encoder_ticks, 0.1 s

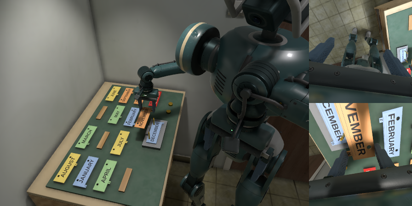R joints -54 15 47 131 45 -92 -53, 94 -446 108, 0 0 -100, 52 -86 0, 58. L joints 110 35 -83 118 113 -98 86, 339 98 438, 0 0 -100, 0 -100 0, 110. Torso joints 487. Base. Camera 678 199 862, -54 -55 -64, -70 71 -2
1433,2220,2587,3538,2557,997,1448,58,3298,2448,1108,3391,3338,928,3023,110,487,0,0,2048

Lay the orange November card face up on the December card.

1418,2123,2543,3615,2482,993,1442,51,3298,2448,1108,3391,3338,927,3023,110,486,0,0,2048
